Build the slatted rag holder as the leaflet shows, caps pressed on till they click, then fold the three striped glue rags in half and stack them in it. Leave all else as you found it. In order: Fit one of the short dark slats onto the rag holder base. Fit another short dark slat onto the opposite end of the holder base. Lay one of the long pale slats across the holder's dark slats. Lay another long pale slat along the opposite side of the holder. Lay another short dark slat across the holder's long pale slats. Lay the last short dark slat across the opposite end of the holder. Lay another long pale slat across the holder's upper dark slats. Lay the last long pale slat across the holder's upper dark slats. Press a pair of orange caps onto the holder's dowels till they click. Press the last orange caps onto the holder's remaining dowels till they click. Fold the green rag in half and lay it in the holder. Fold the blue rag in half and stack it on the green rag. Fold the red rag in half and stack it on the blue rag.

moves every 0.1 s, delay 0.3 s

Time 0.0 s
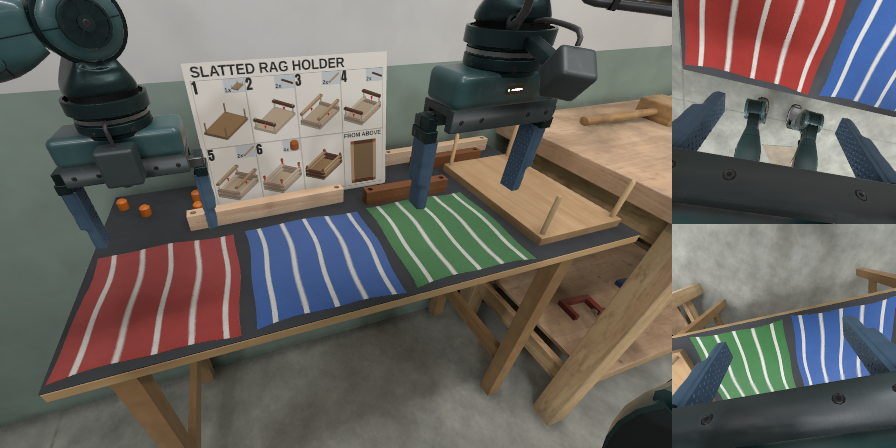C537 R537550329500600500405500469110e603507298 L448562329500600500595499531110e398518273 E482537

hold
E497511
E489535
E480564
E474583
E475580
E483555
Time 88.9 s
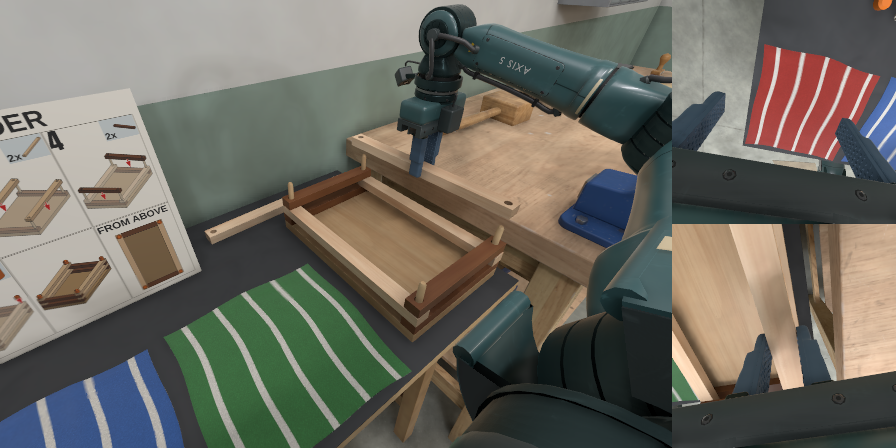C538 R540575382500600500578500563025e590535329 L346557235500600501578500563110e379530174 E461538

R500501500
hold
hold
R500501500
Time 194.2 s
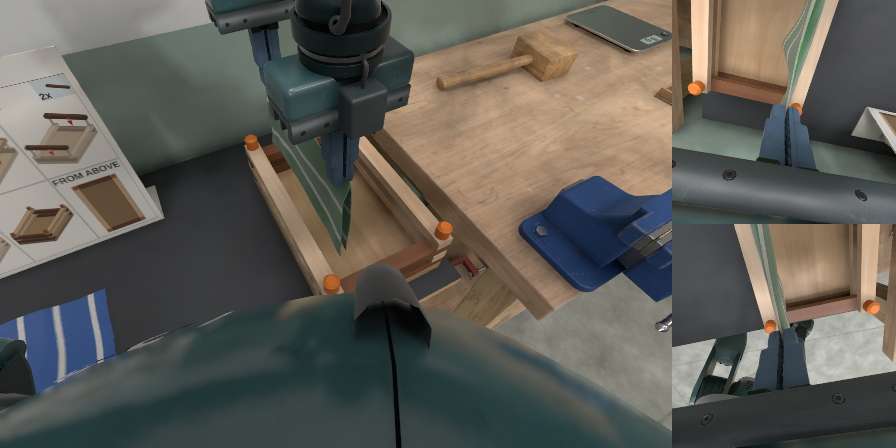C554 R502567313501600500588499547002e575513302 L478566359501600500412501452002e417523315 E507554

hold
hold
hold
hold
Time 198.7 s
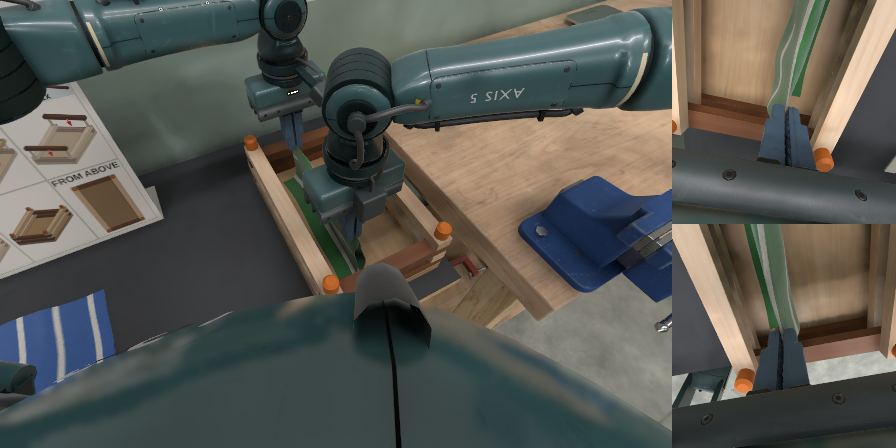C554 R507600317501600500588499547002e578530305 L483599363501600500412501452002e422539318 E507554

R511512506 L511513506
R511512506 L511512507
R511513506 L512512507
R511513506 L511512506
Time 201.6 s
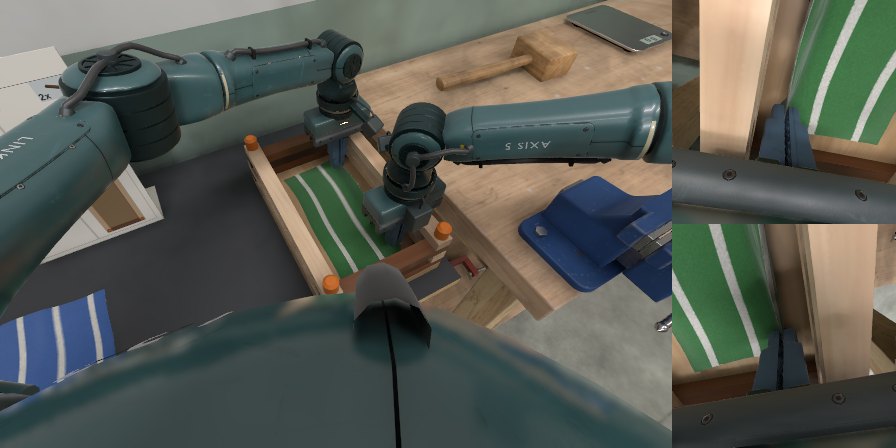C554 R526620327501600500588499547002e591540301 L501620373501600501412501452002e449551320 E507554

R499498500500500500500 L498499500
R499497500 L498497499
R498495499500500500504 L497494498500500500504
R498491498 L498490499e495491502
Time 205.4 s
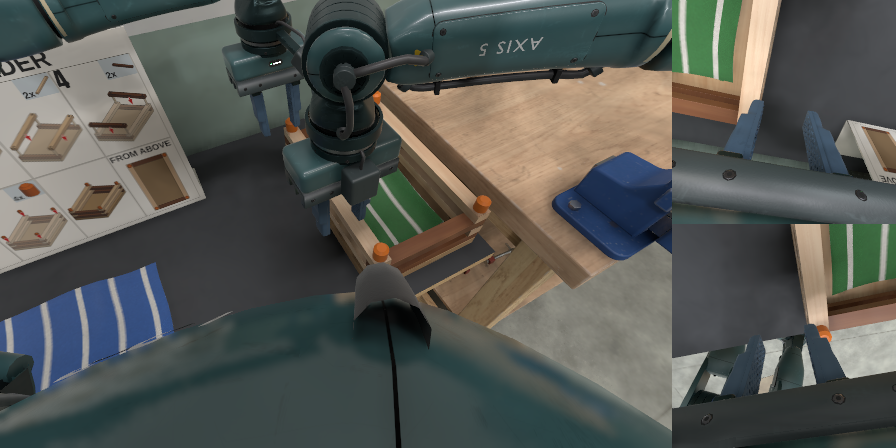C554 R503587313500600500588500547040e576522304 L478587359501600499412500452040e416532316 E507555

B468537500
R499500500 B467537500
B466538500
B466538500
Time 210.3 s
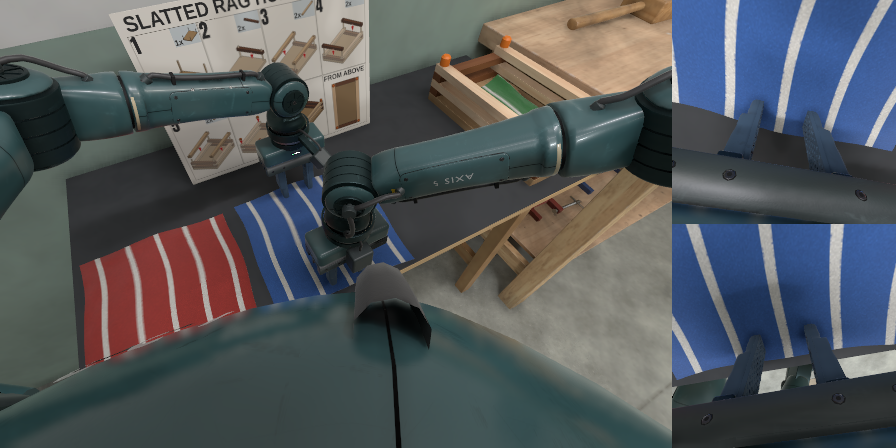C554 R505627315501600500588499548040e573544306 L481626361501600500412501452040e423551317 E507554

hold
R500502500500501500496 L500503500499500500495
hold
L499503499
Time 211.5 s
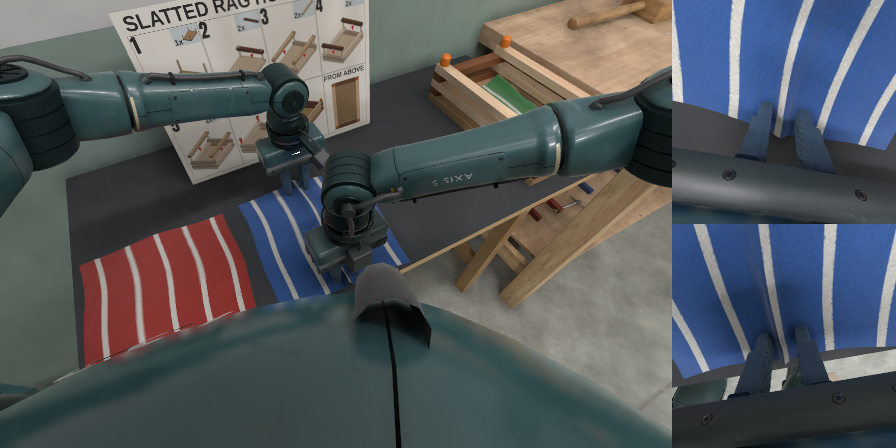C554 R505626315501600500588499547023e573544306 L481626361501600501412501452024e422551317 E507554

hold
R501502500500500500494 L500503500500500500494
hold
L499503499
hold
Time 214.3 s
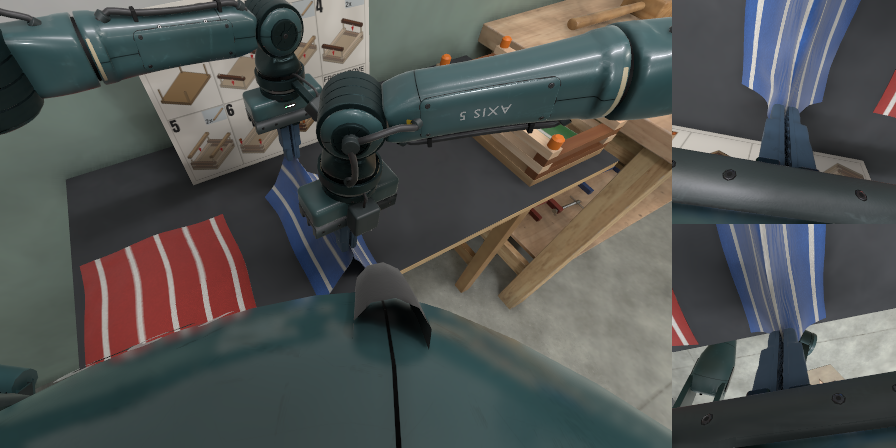C554 R505602315501600500588499547002e576531306 L481602361501600500412501453002e419541317 E507554

R499466500 L498466499e499480499
R499466500 L498466499e500480499
R499465499 L498465500
R499466500 L498466500
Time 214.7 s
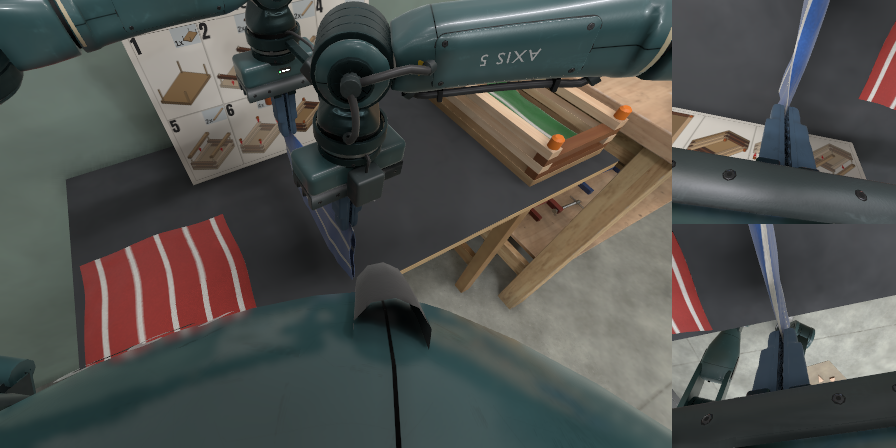C554 R505588315501600500588499547002e577524304 L480588361501600500412501453002e419535317 E507554

R499471500 L499470499
R499477499 L499477500
R500484500 L499484500
R500491500 L500491500
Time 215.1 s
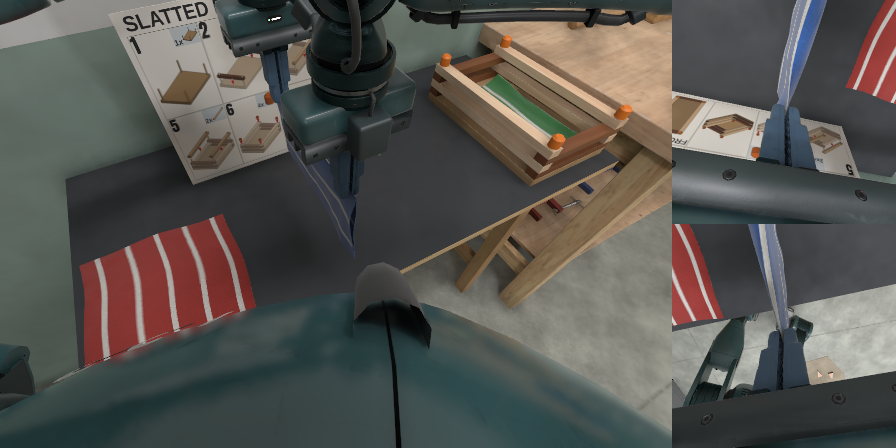C554 R504572315501600500588499547002e577516303 L479572360501600500412501453002e418527317 E507555

R500496500 L500496500
hold
hold
hold
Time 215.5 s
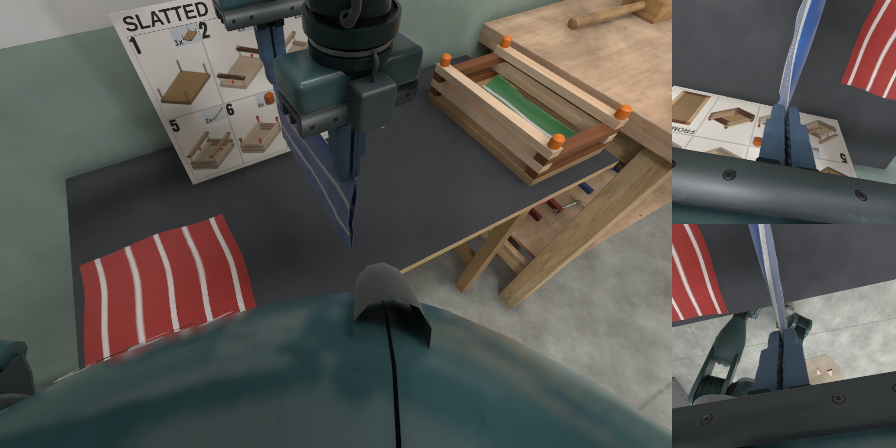C554 R504566314501600500588499547002e577513302 L479566360501600500412501453002e419524316 E507554

hold
R500500500 L500500501
L501499501
hold
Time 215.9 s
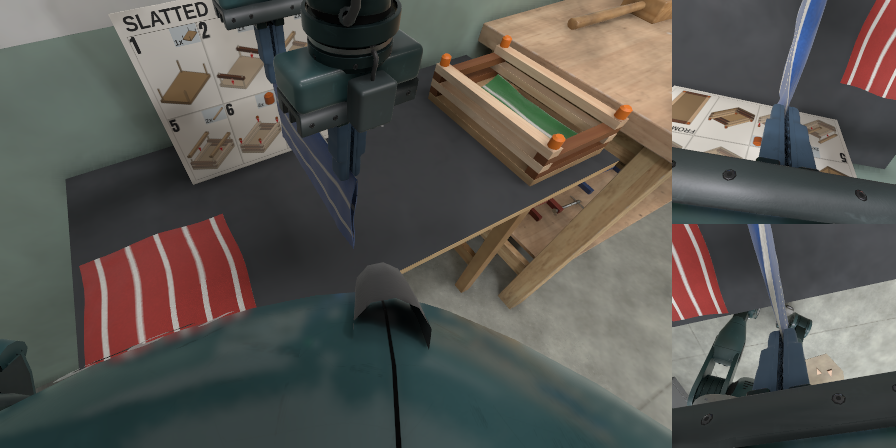C554 R504566314501600500588499547002e577512302 L479566360501600500412501453002e419524316 E507554

hold
hold
hold
hold
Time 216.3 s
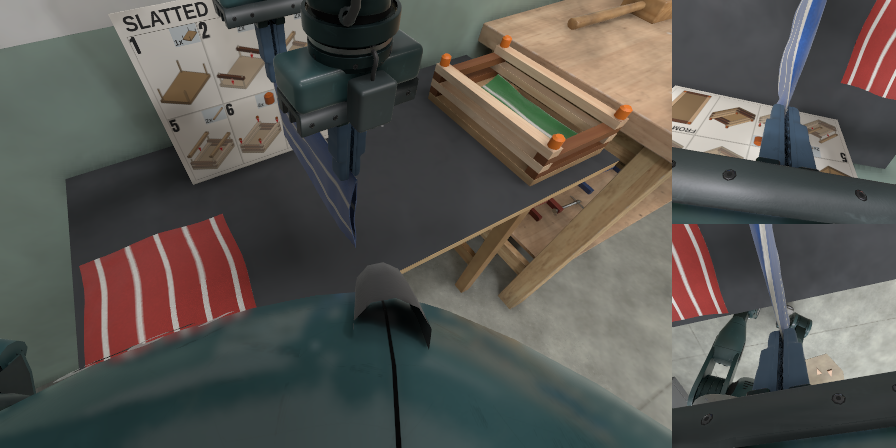C554 R504566314501600500588499547002e577512302 L479566360501600500412501453002e419523316 E507554

hold
hold
hold
hold
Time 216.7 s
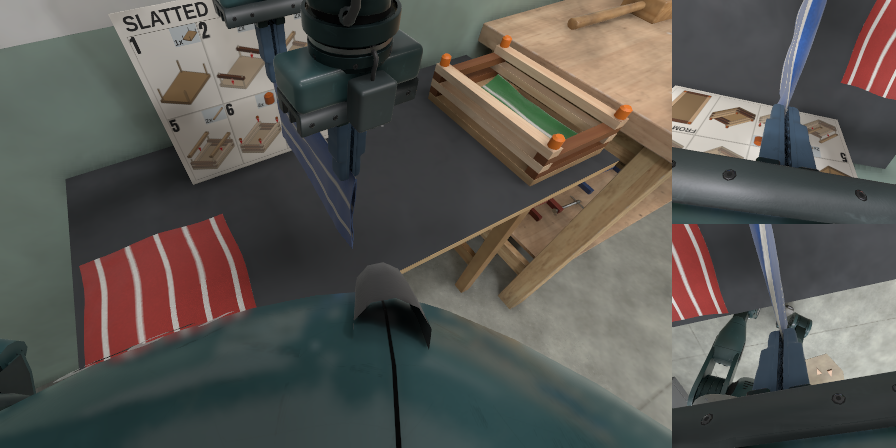C554 R504566314501600500588499547002e577512302 L480566360501600500412501453002e419523316 E507554

hold
hold
hold
hold
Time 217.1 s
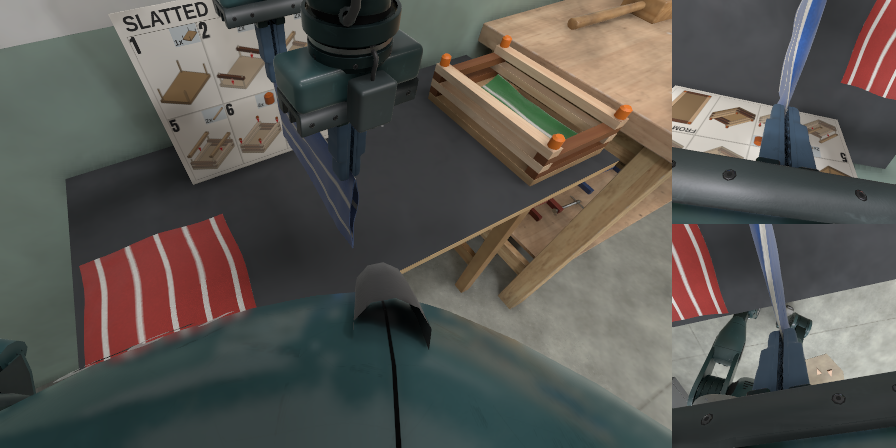C554 R504566314501600500588499547002e577512302 L480566360501600500412501453002e419523316 E507554

hold
hold
hold
hold
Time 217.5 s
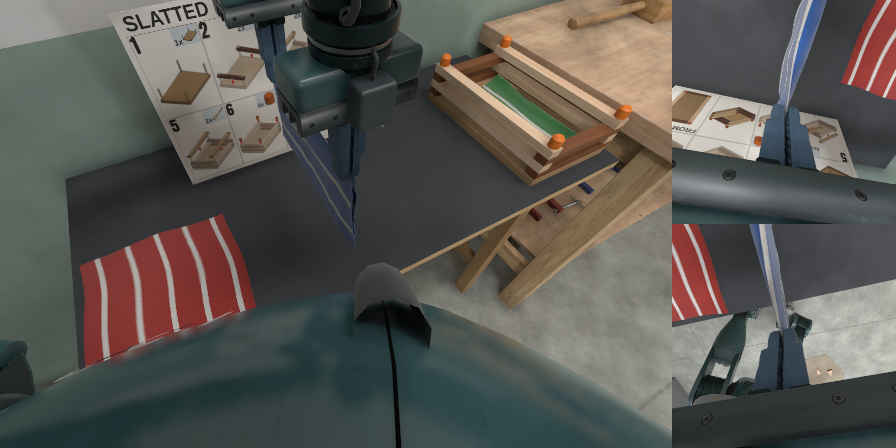C554 R504566314501600500588499547002e577512302 L479566360501600500412501453002e419523316 E507554

hold
hold
hold
hold
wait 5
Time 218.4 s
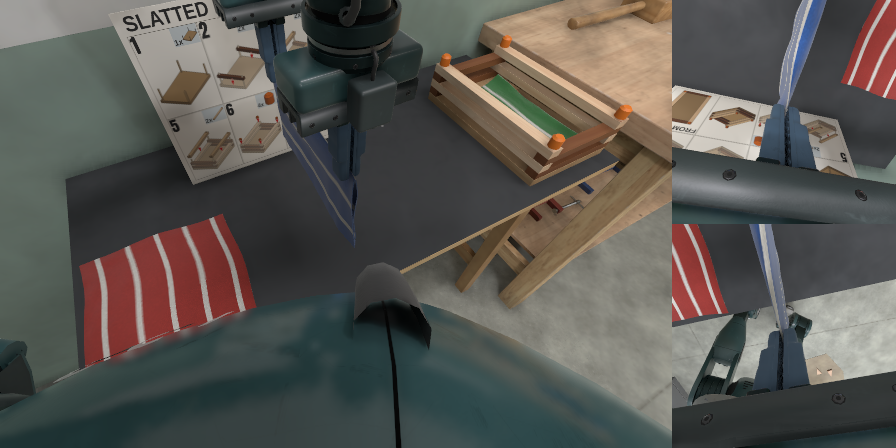C554 R504566314501600500588499547002e577512302 L479566360501600500412501453002e419523316 E507554

hold
hold
hold
hold
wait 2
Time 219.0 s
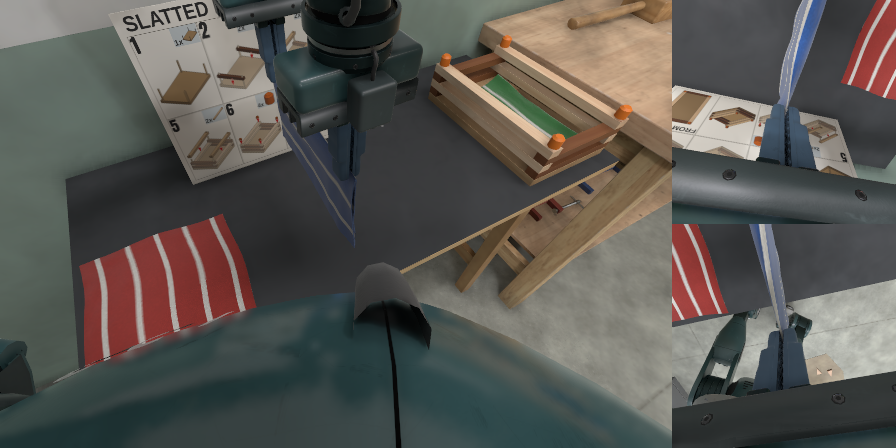C554 R504566314501600500588499547002e577512302 L480566360501600500412501453002e419523316 E507554

hold
hold
B501499500
B504496500
B507492500
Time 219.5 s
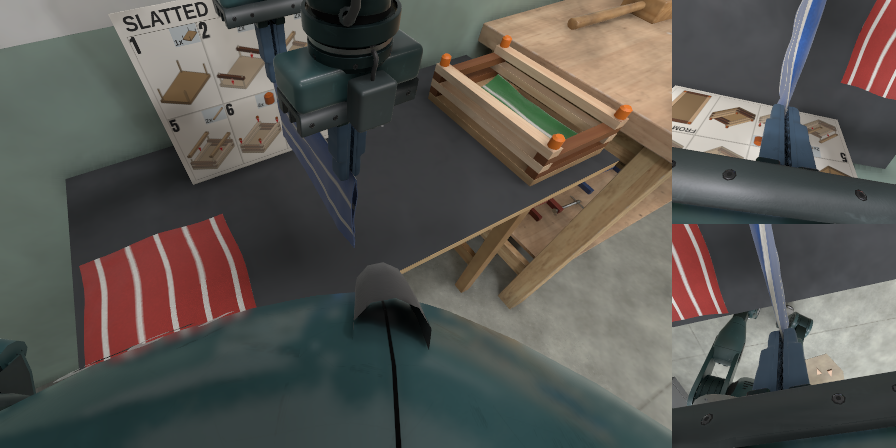C554 R504566314501600500588499547002e577512302 L480566360501600500412501453002e419523316 E507554

B510489500
B512486501
B515482501
B518479501
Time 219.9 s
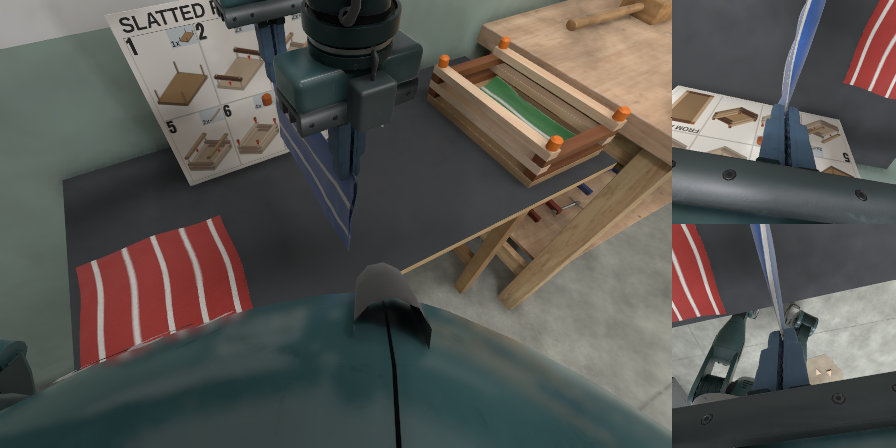C554 R504566314501600500588499547002e577513302 L480566360501600500412501453002e420523316 E507554

B521476500
B524474500
B525472501
B527469501
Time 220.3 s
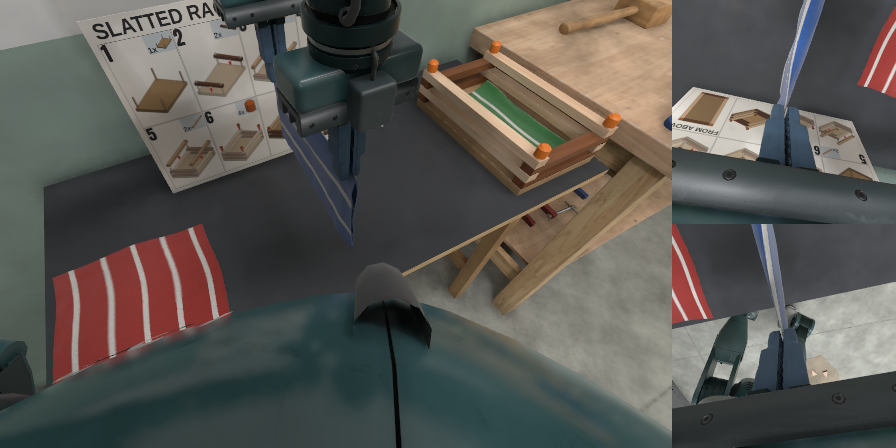C554 R504566314501600500588499547002e577512302 L480566360501600500412501453002e419523316 E507554

B529467501
B530466501
B532464501
B533463501
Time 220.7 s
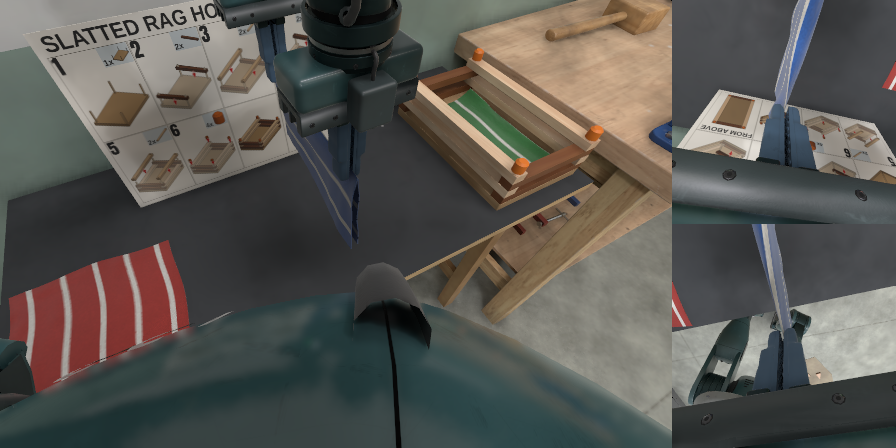C554 R504566314501600500588499547002e577513302 L480566360501600500412501453002e420523316 E507554

B533462501
B533462501
B533462501
B533463501
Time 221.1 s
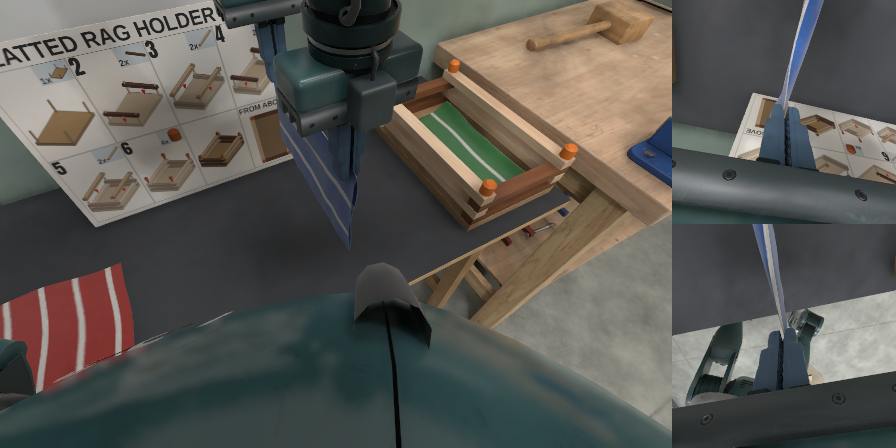C554 R504566314501600500588499547002e579513303 L480566360501600500412501453002e422523318 E507554

B533463501
B532464501
B531465501
B529466501
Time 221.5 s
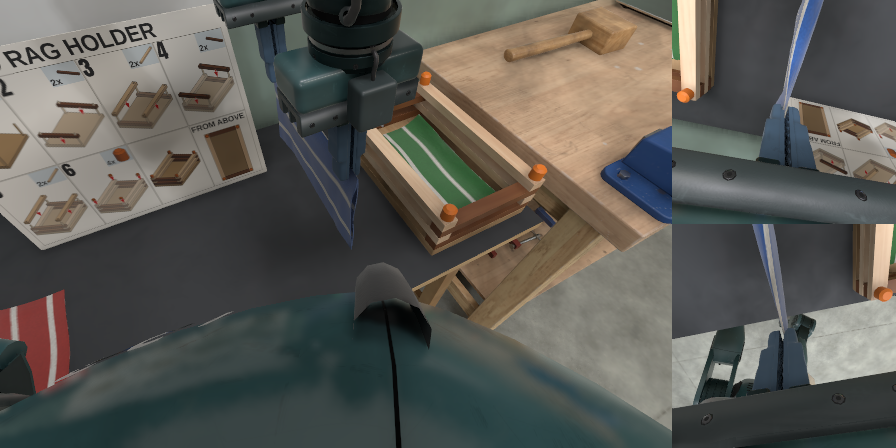C554 R504566314501600500588499547002e577513302 L479566360501600500412501453002e419523316 E507554

B527469501
B526471501
B524473501
B522475501
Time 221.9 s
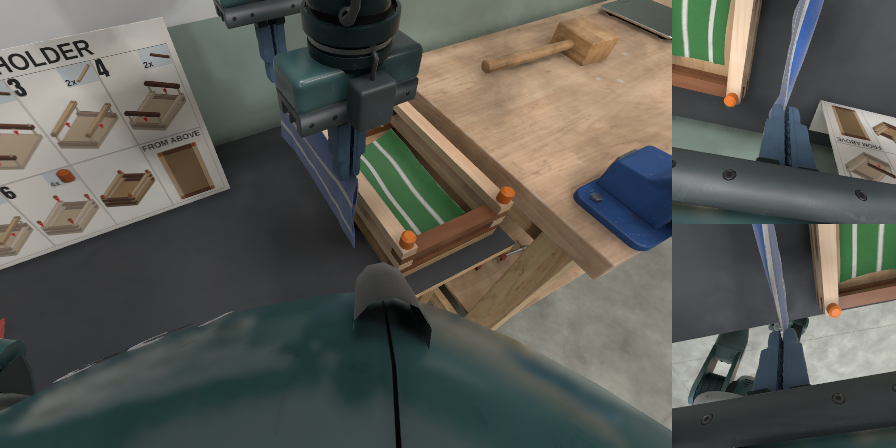C554 R504566314501600500588499547002e579512303 L479566360501600500412501453002e421523318 E507554

B519478500
B516481500
B514485500
B511488501
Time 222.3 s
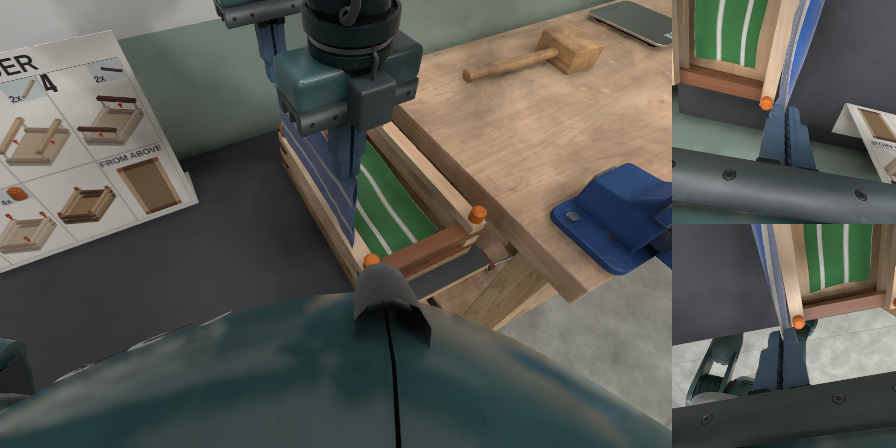C555 R504566314501600500588499547002e577512302 L479566360501600500412500453002e419523316 E507555

B508491501
B504495500
hold
hold
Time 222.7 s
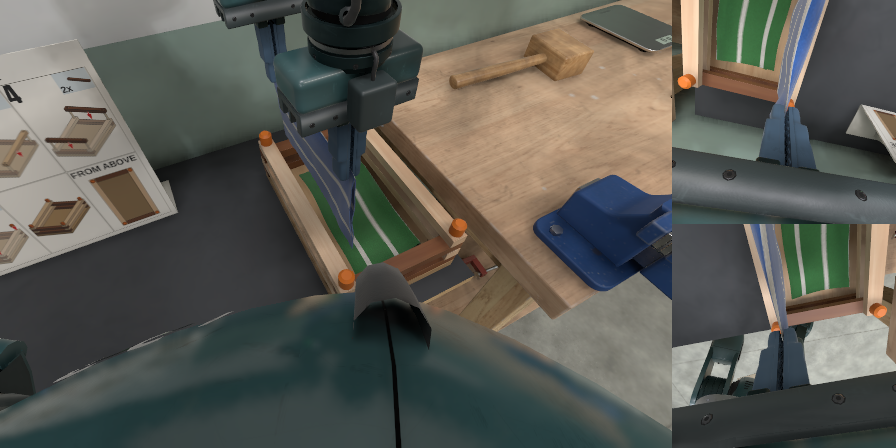C555 R504566314501600500588499547002e577513302 L479566360501600500412500453002e419523316 E507555

hold
hold
hold
hold
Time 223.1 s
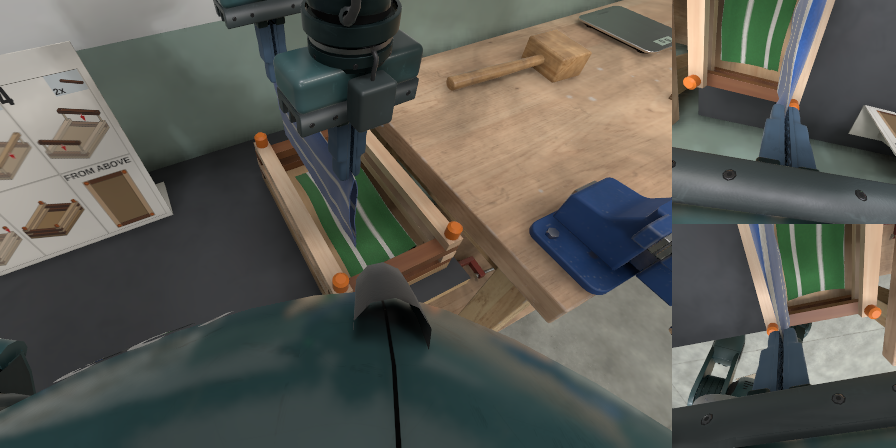C554 R504566314501600500588499547002e577513302 L480566360501600500412501453002e420523316 E507554

hold
hold
hold
hold
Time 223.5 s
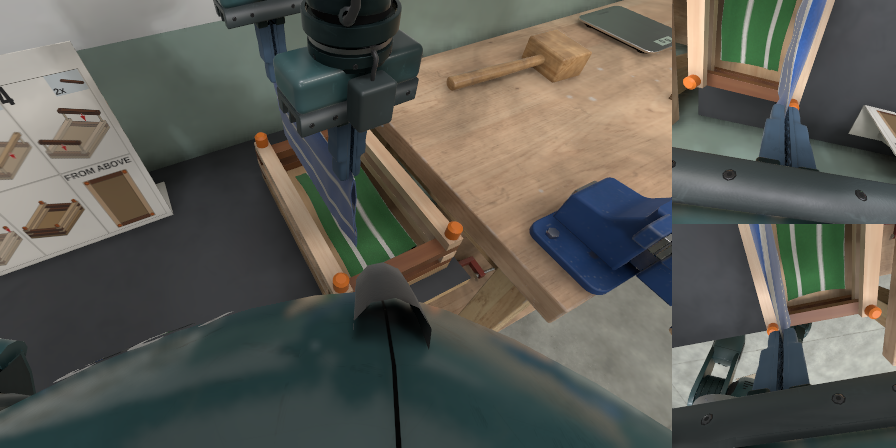C554 R504566314501600500588499547002e577512302 L480566360501600500412501453002e419523316 E507554

hold
hold
hold
hold
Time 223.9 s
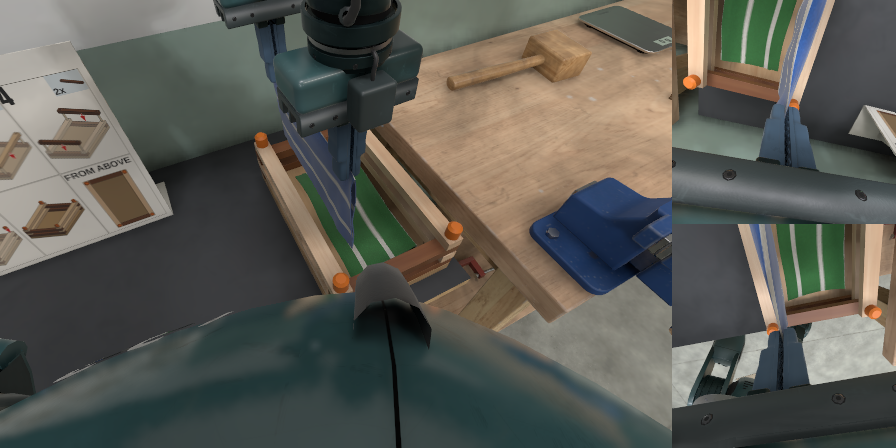C554 R504566314501600500588499547002e577512302 L479566360501600500412501453002e419523316 E507554

hold
hold
hold
hold
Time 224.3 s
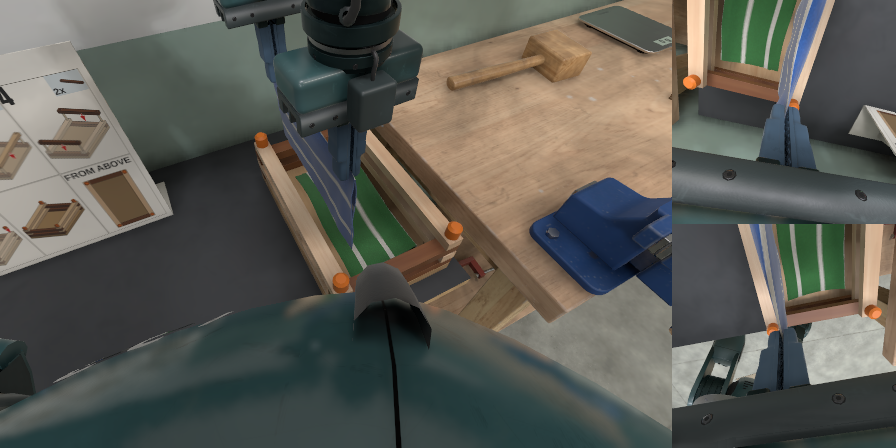C554 R504566314501600500588499547002e577512302 L480566360501600500412501453002e419523316 E507554

hold
hold
hold
hold
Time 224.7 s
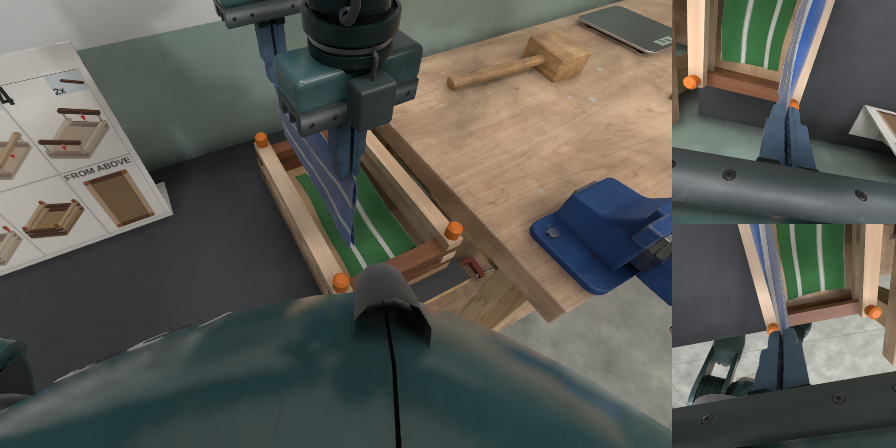C554 R504566314501600500588499547002e577512302 L480566360501600500412501453002e419523316 E507554

hold
hold
hold
hold
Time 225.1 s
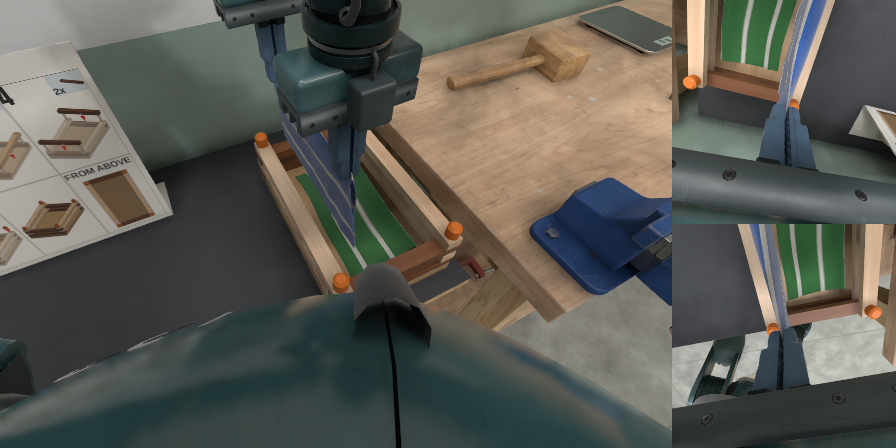C554 R504566314501600500588499547002e577512302 L480566360501600500412501453002e419523316 E507554

hold
hold
hold
hold
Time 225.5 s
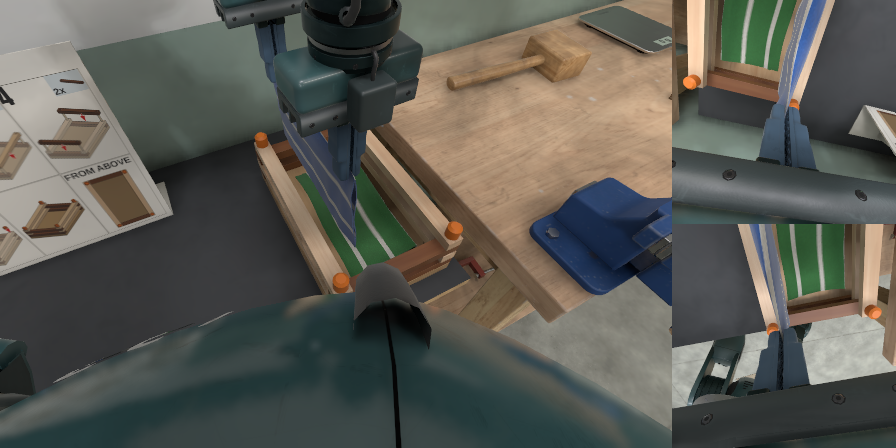C554 R504566314501600500588499547002e577512302 L480566360501600500412501453002e419523316 E507554

hold
hold
hold
hold
hold
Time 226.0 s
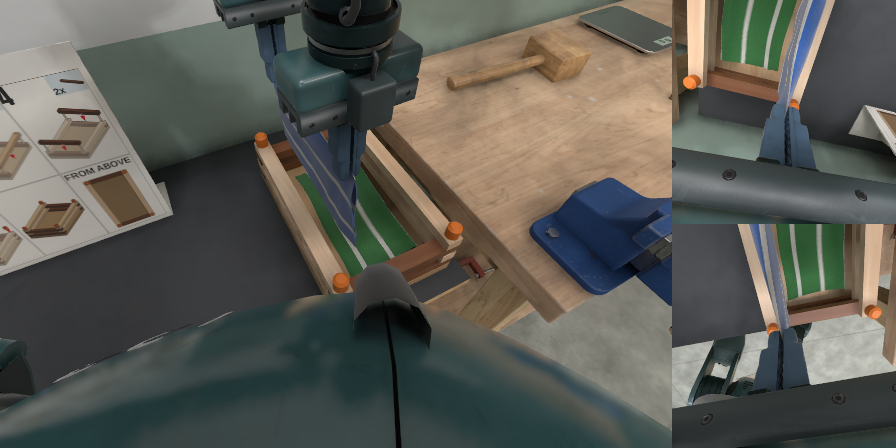C554 R504566314501600500588499547002e577512302 L480566360501600500412501453002e419523316 E507554

hold
hold
hold
hold
hold
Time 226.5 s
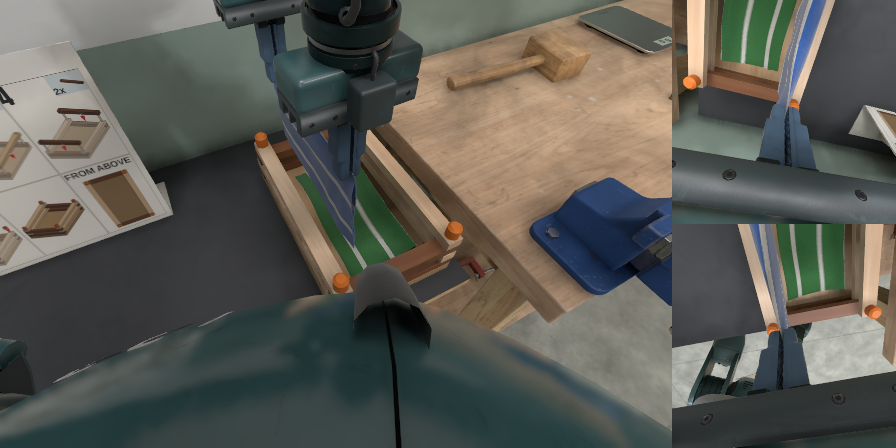C554 R504566314501600500588499547002e577512302 L480566360501600500412501453002e419523316 E507554

hold
hold
hold
hold
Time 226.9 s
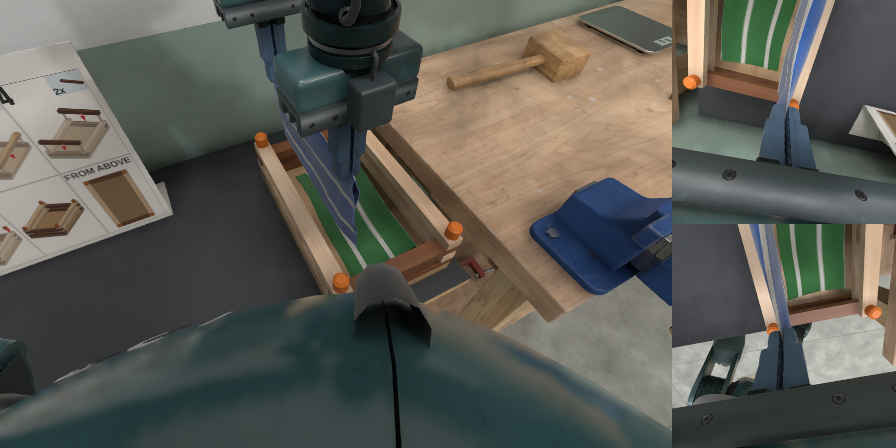C554 R504566314501600500588499547002e577512302 L480566360501600500412501453002e419523316 E507554

hold
hold
hold
hold
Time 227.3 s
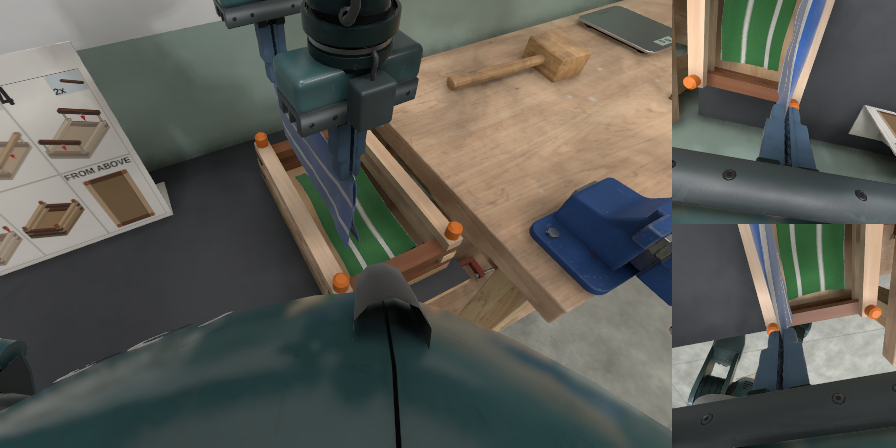C554 R504566314501600500588499547002e577512302 L480566360501600500412501453002e419523316 E507554

hold
hold
hold
hold
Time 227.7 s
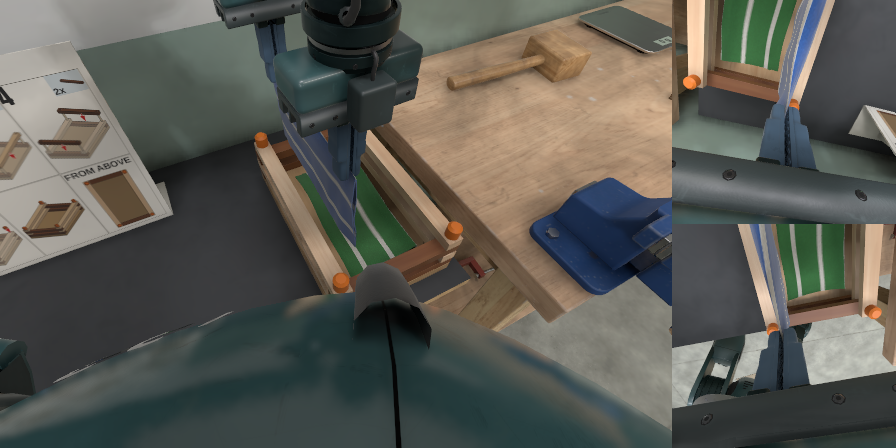C554 R504566314501600500588499547002e577512302 L480566360501600500412501453002e419523316 E507554

hold
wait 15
R500503500 L500503500
R500507500 L500507500
R500513499 L500513499
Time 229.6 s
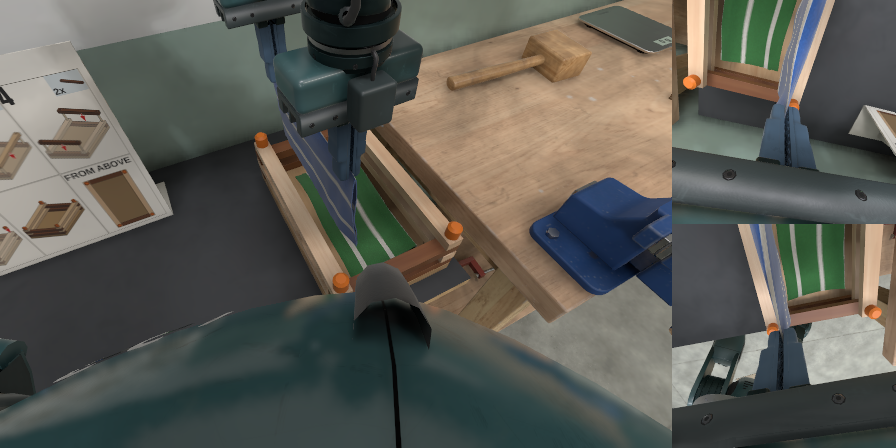C554 R504566314501600500588499547002e577512302 L480566360501600500412501453002e419523316 E507554

R499519498 L500519499
R499524499500501500500 L500524499500501500500
R499526499 L500526499
R499527498 L500527499
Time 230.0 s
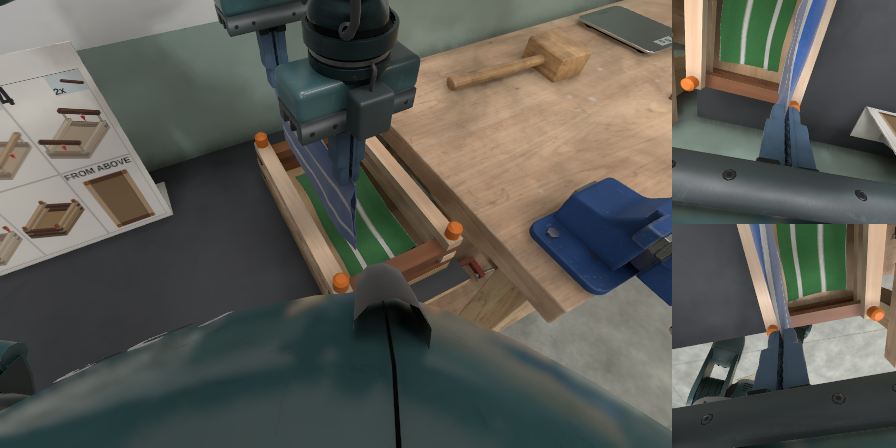C554 R504569314501600500588499547002e577514302 L480569360501600500412501453002e419525316 E507554

R499526498 L500526499
R500524499 L500524500
R501522500500501500500 L501522500501501500500e499508500
R503517501 L503517501e502504501
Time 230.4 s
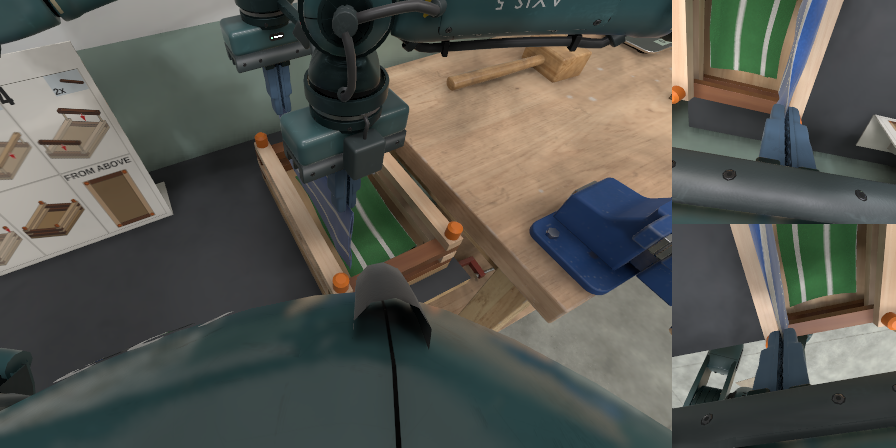C554 R504580314501600500589499546002e576519304 L480580360501600500411501453002e418531317 E507554

R505514502 L505514502500500500500
R507513504 L507513504
R508512504 L508512505
R509512505 L509512505
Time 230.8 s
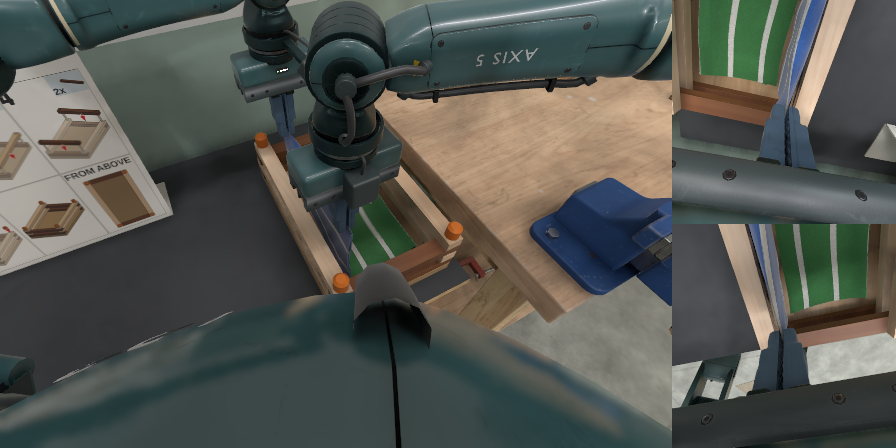C554 R504590314501600500589499545002e576524305 L480590360501600501411501454002e418534317 E507554

R510512505 L510512505
R510512505 L511512505
R511512505 L511512505
R511511505 L510512505
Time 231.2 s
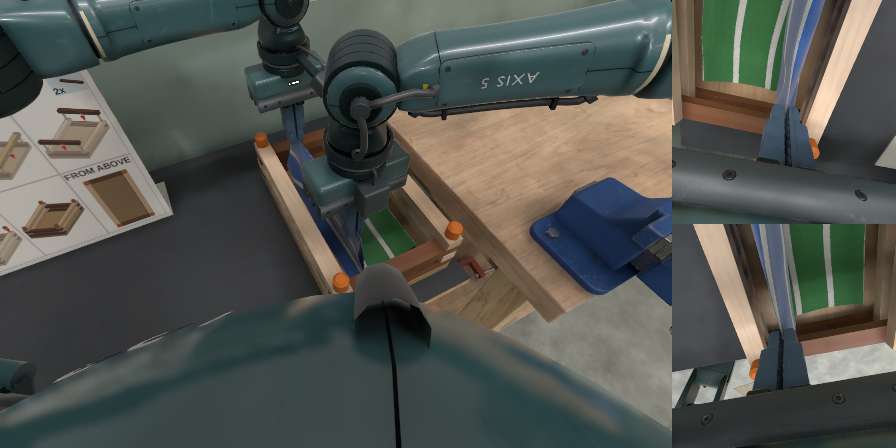C554 R508596315501600500589499546002e579527304 L484595362501600500411501454002e422537318 E507554

R511511506 L510511506
R510512506 L510511506
R510512505 L511512505
R511511506 L511512505
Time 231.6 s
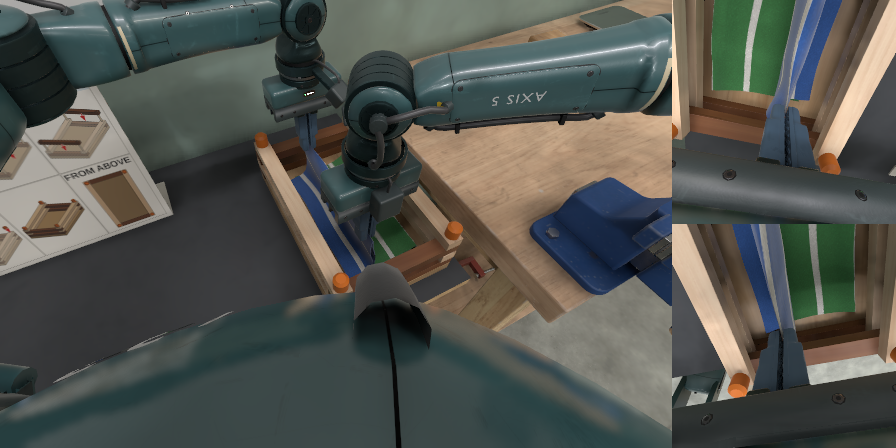C554 R512601318501600500589499546002e583530303 L489601364501600500411501454002e428540320 E507554

R511511506 L511511506
R511512505 L511512506
R511512506 L510512505
R511511506 L510511506
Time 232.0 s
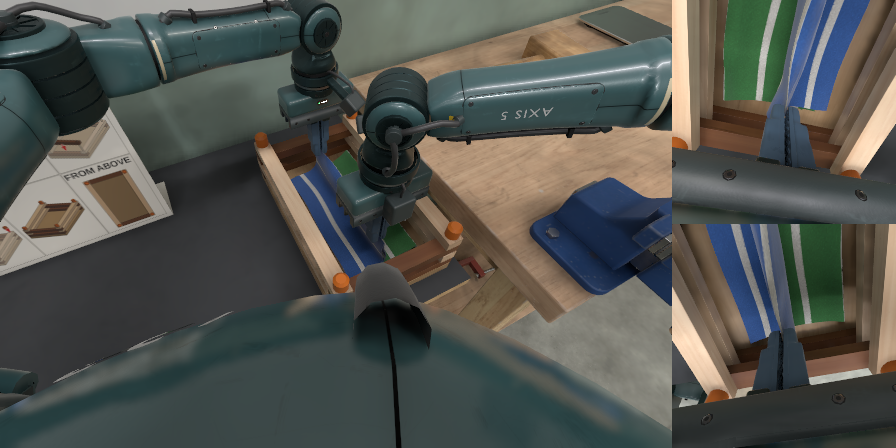C554 R517606320501600500589499546002e586533302 L493606367501600500411501454002e434543321 E507554

R511511505 L511511506
R510511505 L510511505
R509510505 L509509504
R508508504 L508507504
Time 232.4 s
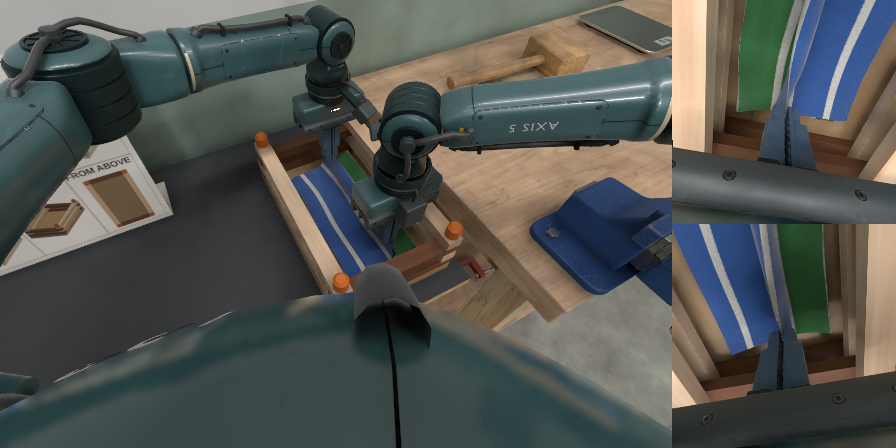C554 R522612323501600500589499546002e589536301 L498611369501600500411501454002e441546321 E507554

R507506503 L507506503
R505505503 L505506503
R504504502 L504504503
L503502502
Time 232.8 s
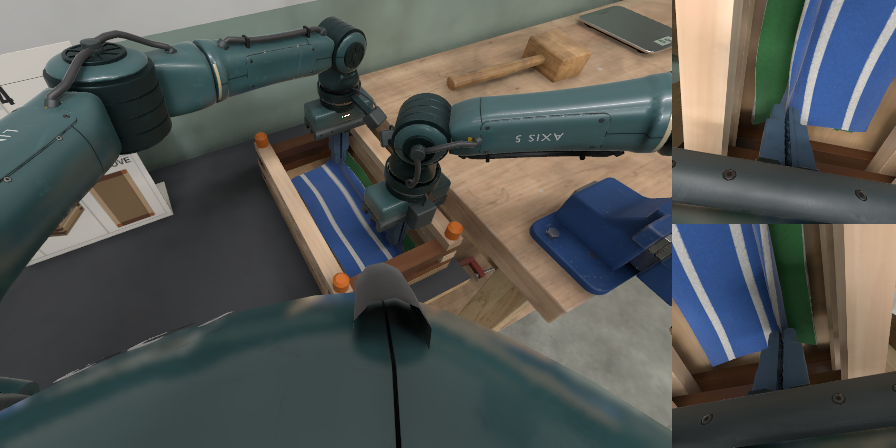C554 R526616324501600500589499546002e592538300 L502615371501600500411501454002e447549320 E507554

hold
R500500500
L499500500
hold
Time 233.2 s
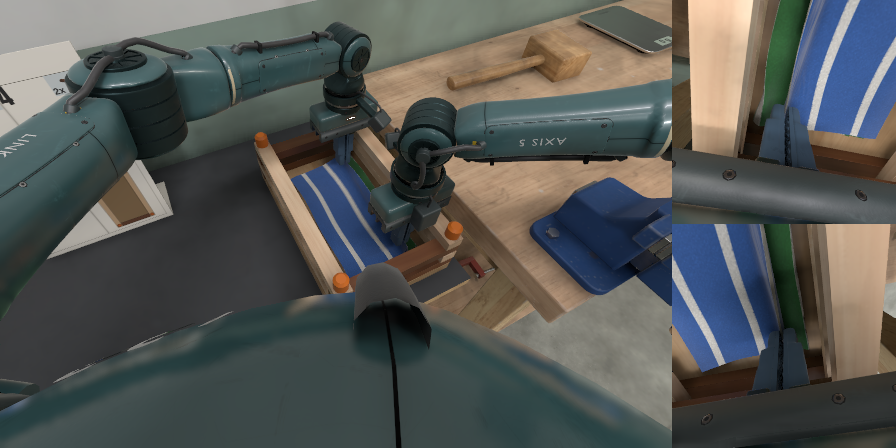C554 R528618325501600500589499546002e593539299 L504617372501600500411501454002e451550320 E507554

hold
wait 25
R501500501 L501500501
R502500502500500501510 L502500501500500500510
R502499501 L502499501
